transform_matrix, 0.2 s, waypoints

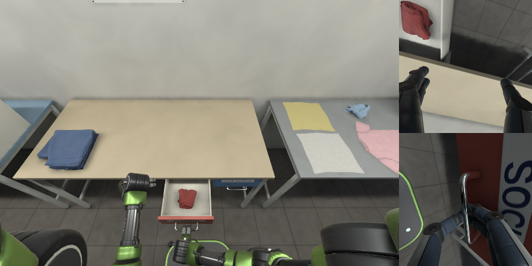R 251 69 660, 71 0 -70, 70 0 71, 0, tips 0 -2 143, 12 1 145, -12 1 145. L 415 307 882, 38 0 -93, -16 98 -7, 126, tips 0 75 145, 12 -74 146, -12 -74 146. Base. Head 0 52. Camera 107 1 1697, 62 0 -78, 0 -100 0
right matrix: -0.004 0.703 0.711 0.251 1.000 0.004 0.002 0.069 -0.001 0.711 -0.703 0.660; gripper: 0.000; thumb: 0.000 -0.002 0.143; index: 0.012 0.001 0.145; middle: -0.012 0.001 0.145
left matrix: -0.911 -0.163 0.380 0.415 -0.178 0.984 -0.005 0.307 -0.373 -0.072 -0.925 0.882; gripper: 0.126; thumb: 0.000 0.075 0.145; index: 0.012 -0.074 0.146; middle: -0.012 -0.074 0.146
base: 0.000 0.000 0.000
head: 0.001 0.900

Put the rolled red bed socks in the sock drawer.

right matrix: -0.005 0.693 0.721 0.260 1.000 0.004 0.003 0.068 -0.001 0.721 -0.693 0.662; thumb: 0.000 0.019 0.130; index: 0.012 -0.016 0.136; middle: -0.012 -0.014 0.135
left matrix: -0.911 -0.163 0.379 0.415 -0.178 0.984 -0.005 0.307 -0.373 -0.072 -0.925 0.882
head: 0.004 0.901
